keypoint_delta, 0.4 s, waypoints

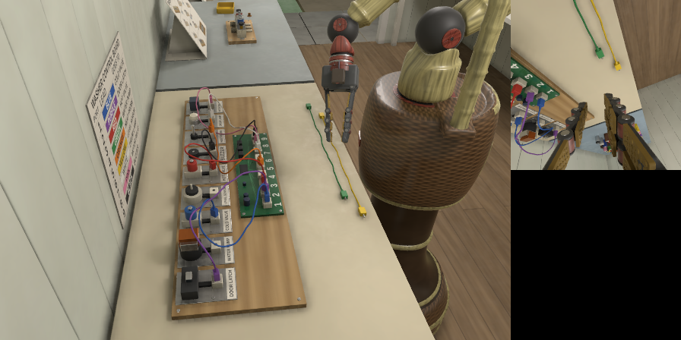R 207 619 937, -7 78 -62, 95 -15 -28, 27. Base. Camera 807, -1 62 79, 100 1 0

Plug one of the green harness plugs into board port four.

R514623472531503495535516533 B500500500
